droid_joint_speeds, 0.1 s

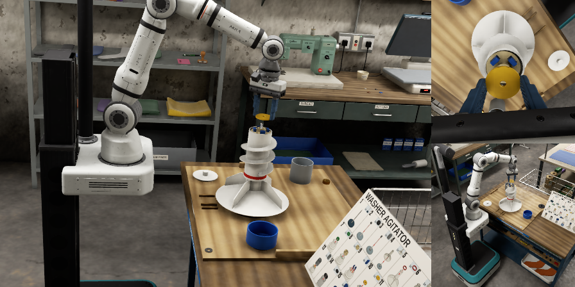R joints 12 12 101 0 67 -65, 524 -99 354, 0 1 -100, -79 61 1, 49. Torso joints 513. Base. Camera 88 -1752 917, 16 91 -37, 99 -13 9

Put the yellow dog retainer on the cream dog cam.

[0.03, -0.01, 0.06, 0.00, -0.05, -0.03, 0.60, 0.000, 0.000, 0.000, 0.00]
